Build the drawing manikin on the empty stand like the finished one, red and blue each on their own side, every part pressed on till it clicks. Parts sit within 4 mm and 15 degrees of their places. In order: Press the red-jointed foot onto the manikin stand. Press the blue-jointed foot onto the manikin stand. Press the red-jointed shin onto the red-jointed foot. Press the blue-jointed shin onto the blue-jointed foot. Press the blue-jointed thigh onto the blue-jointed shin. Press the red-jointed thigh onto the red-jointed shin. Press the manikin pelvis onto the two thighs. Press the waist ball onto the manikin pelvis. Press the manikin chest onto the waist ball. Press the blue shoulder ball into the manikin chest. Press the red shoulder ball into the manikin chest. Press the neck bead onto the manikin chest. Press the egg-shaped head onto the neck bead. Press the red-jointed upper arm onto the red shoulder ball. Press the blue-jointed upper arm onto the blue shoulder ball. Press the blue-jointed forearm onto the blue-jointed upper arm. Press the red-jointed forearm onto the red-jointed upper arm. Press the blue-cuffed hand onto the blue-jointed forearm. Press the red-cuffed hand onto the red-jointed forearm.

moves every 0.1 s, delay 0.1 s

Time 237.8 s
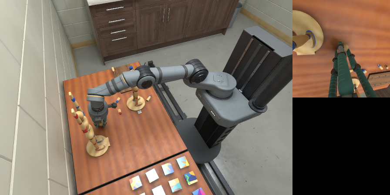C552 R431722373485599506409484537034e498639386

R513463505498504496500
R522456509496507493500e508470512
R531452513495509491500e511468518
R539451515493511489500
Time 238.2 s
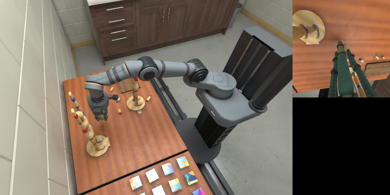C552 R440704377493600502412493546034e502626391

R542451516492513487500
R543452515491513486500
R544453513490514486500
R545453513488515486500
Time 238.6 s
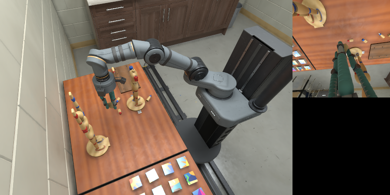C552 R458683383508599488423514562034e509611402

R544451513487515485500
R543451513485516485500
R541451512483517485500
R539451514480519485500
